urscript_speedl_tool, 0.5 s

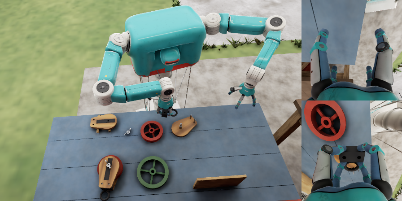R 38 1000 641, 0 100 1, 83 0 56, 39, tips 0 -27 122, 27 0 122, 0 25 123, -25 0 122. L 484 1016 720, -1 100 1, -81 -1 59, 126, tips 0 72 123, 72 0 123, 0 -72 123, -72 0 123. Base. Camera 1944, -3 81 58, 100 4 0

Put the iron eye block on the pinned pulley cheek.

speedl(in_tool([-0.151, 0.190, 0.026, 0.01, -0.01, -1.14]), a=5) # right
rq_move(207) # right
set_thumb([0.000, 0.000, 0.000]) # right
set_index([0.000, 0.000, 0.000]) # right
set_middle([0.000, 0.000, 0.000]) # right
set_ring([0.000, 0.000, 0.000]) # right
speedl(in_tool([0.000, 0.000, 0.000, 0.00, 0.00, 0.00]), a=5) # left
rq_move(0) # left
set_thumb([0.000, 0.000, 0.000]) # left
set_index([0.000, 0.000, 0.000]) # left
set_middle([0.000, 0.000, 0.000]) # left
set_ring([0.000, 0.000, 0.000]) # left
set_base([0.000, 0.000, 0.000])
